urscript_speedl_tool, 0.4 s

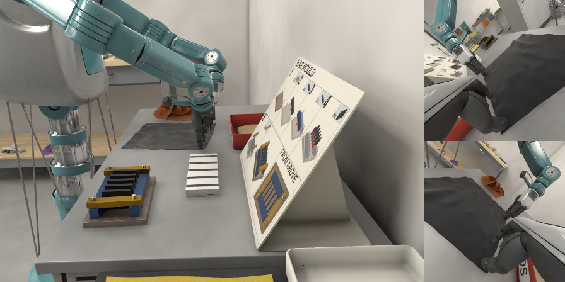R -43 367 1024, 0 100 0, 12 0 99, 22, tips 15 21 125, 15 73 126, 6 43 74. L -18 368 1203, -1 100 0, 8 0 100, 23, tips 15 -20 124, 15 -73 125, 6 -43 74. Base. Camera 383, -1 34 94, 100 3 0

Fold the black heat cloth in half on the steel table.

speedl(in_tool([0.000, 0.000, 0.011, 0.00, 0.00, 0.00]), a=5) # right
rq_move(195) # right
set_thumb([0.000, 0.000, 0.000]) # right
set_index([0.000, 0.000, 0.000]) # right
set_middle([0.000, 0.000, 0.000]) # right
speedl(in_tool([0.000, 0.000, 0.007, 0.00, 0.00, 0.00]), a=5) # left
rq_move(193) # left
set_thumb([0.000, 0.000, 0.000]) # left
set_index([0.000, 0.000, 0.000]) # left
set_middle([0.000, 0.000, 0.000]) # left
set_base([0.000, 0.000, 0.000])
